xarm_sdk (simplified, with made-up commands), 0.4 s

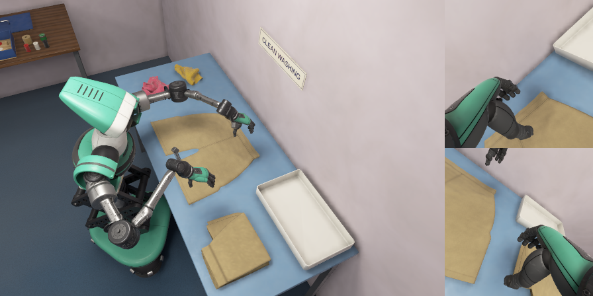R 486 -128 1007, 0 0 -100, 93 37 0, 75, tips 15 2 125, 21 93 126, 4 91 125, -12 91 122, -27 93 108. L 670 203 1005, -1 0 -100, -93 -37 1, 73, tips 16 -4 125, 21 -93 126, 4 -92 125, -12 -92 121, -27 -89 109. Base. Camera 623 -987 2320, -3 63 -77, 100 7 2
right.set_servo_cartesian([486.3, -128.1, 1007.1, -179.9, 0.1, 111.7])
right.set_gripper_position(665)
right.move_thumb(15.3, 1.9, 124.7)
right.move_index(20.9, 93.0, 125.6)
right.move_middle(4.1, 91.2, 125.2)
right.move_ring(-12.3, 91.3, 121.6)
right.move_little(-27.3, 92.7, 107.9)
left.set_servo_cartesian([669.9, 203.4, 1004.7, 179.7, 0.1, -68.2])
left.set_gripper_position(648)
left.move_thumb(15.5, -4.5, 124.9)
left.move_index(20.7, -92.9, 125.6)
left.move_middle(4.2, -92.3, 125.2)
left.move_ring(-12.2, -91.7, 121.5)
left.move_little(-26.9, -89.4, 109.0)
base.move(0.0, 0.0, 0.0)

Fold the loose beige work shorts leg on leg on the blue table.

right.set_servo_cartesian([472.7, -111.8, 951.2, -180.0, -0.2, 115.1])
right.set_gripper_position(591)
right.move_thumb(15.3, 5.0, 124.6)
right.move_index(20.9, 89.0, 125.6)
right.move_middle(4.1, 87.5, 125.2)
right.move_ring(-12.2, 87.7, 121.6)
right.move_little(-27.4, 91.0, 108.4)
left.set_servo_cartesian([704.0, 202.7, 950.8, 180.2, -0.2, -64.4])
left.set_gripper_position(568)
left.move_thumb(15.5, -10.6, 124.8)
left.move_index(20.6, -87.1, 125.6)
left.move_middle(4.2, -89.5, 125.2)
left.move_ring(-12.2, -88.1, 121.5)
left.move_little(-28.0, -89.9, 109.2)
base.move(-0.1, 0.0, 0.0)
